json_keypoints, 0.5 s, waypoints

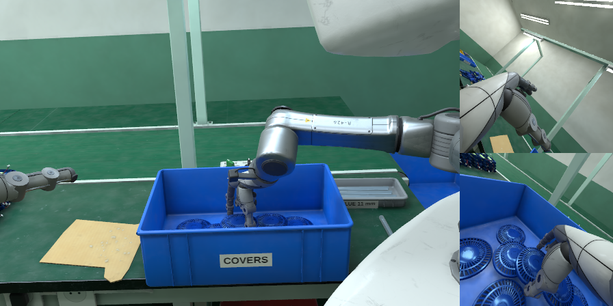R 665 -366 44, 6 13 -99, 92 -40 1, 57, tips 10 0 133, 17 100 136, 7 48 72, -11 45 63. L 516 108 410, 38 -92 4, -87 -37 -33, 104, tips 9 10 133, 25 -112 135, 6 -113 135, -11 -113 131. Camera 3 274 596, 67 -63 -39, -70 -71 -5
{"right": {"points": [657.6, -381.6, 162.7, 629.6, -350.9, 43.6, 700.5, -381.9, 44.1], "thumb": [10.4, 0.2, 133.4], "index": [16.7, 99.6, 135.5], "middle": [6.6, 47.8, 71.9], "ring": [-11.2, 45.5, 63.3]}, "left": {"points": [470.2, 219.1, 406.1, 462.6, 85.3, 389.7, 569.7, 131.4, 431.0], "thumb": [8.8, 9.9, 133.1], "index": [24.9, -112.5, 134.8], "middle": [6.5, -112.6, 135.3], "ring": [-11.3, -113.2, 131.3]}}

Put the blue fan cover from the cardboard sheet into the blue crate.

{"right": {"points": [657.4, -381.4, 162.2, 627.8, -350.1, 43.1, 701.9, -382.5, 43.6], "thumb": [10.2, -2.2, 133.3], "index": [16.5, 102.1, 135.3], "middle": [6.6, 47.9, 71.9], "ring": [-11.2, 45.5, 63.2]}, "left": {"points": [470.6, 219.2, 405.7, 463.0, 85.3, 389.5, 570.1, 131.4, 430.8]}}
